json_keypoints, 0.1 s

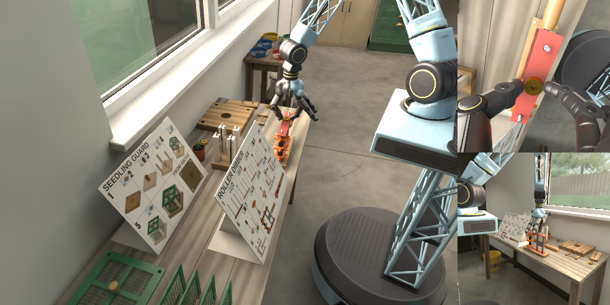R 537 59 191, 0 0 -100, -88 -48 0, 27, tips 0 -26 175, 30 121 160, 0 24 178, -30 117 164. Camera 125 1133 877, 44 -66 -61, -84 -54 -3
{"arm": {"points": [537.6, 58.5, 311.2, 557.8, 69.9, 191.2, 516.6, 47.5, 191.3], "thumb": [0.0, -26.3, 175.2], "index": [30.3, 121.2, 159.6], "middle": [0.0, 23.9, 177.6], "ring": [-30.3, 116.9, 163.6]}}

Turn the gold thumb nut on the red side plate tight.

{"arm": {"points": [537.6, 58.4, 311.4, 552.4, 63.6, 191.3, 522.1, 53.7, 191.4], "thumb": [0.0, -24.5, 174.7], "index": [30.3, 115.2, 164.6], "middle": [0.0, 19.7, 176.9], "ring": [-30.3, 118.1, 162.0]}}
